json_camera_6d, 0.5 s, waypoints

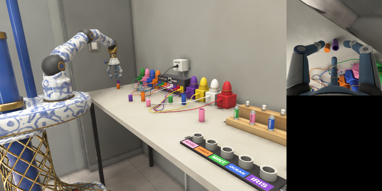R -222 -154 1650, 8 97 25, 86 -19 47, 56, tips 0 -36 147, 31 18 147, -31 18 147. Base. Camera 360, -7 -96 -26
{"arm": {"position": [-0.222, -0.154, 1.650], "rotation": [-0.502, -0.177, 0.847, 0.862, -0.189, 0.471], "gripper": 0.056, "thumb": [0.000, -0.036, 0.147], "index": [0.031, 0.018, 0.147], "middle": [-0.031, 0.018, 0.147]}, "base": [0.000, 0.000, 0.000]}

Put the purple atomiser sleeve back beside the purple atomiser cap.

{"arm": {"position": [-0.221, -0.143, 1.654], "rotation": [-0.501, -0.184, 0.845, 0.862, -0.194, 0.469], "gripper": 0.056, "thumb": [0.000, -0.036, 0.147], "index": [0.031, 0.018, 0.147], "middle": [-0.031, 0.018, 0.146]}, "base": [0.000, 0.000, 0.000]}
